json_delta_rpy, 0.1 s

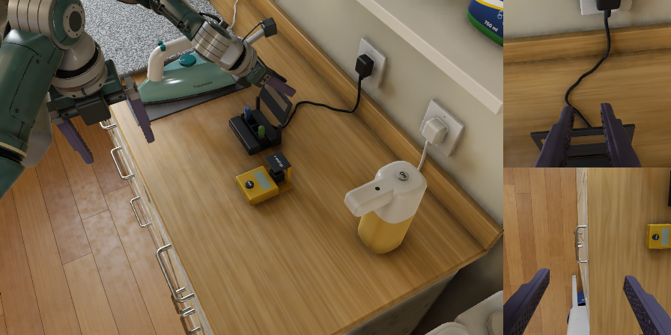R 288 43 283, 1 12 -99, 78 62 9, 80. L 445 415 121, 48 49 -73, 71 -71 0, 28. Camera 614 -315 774, -20 59 -78, 95 30 -2

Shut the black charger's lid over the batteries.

{"left": {"position": {"x": -8.1, "y": -8.5, "z": 1.4}}}
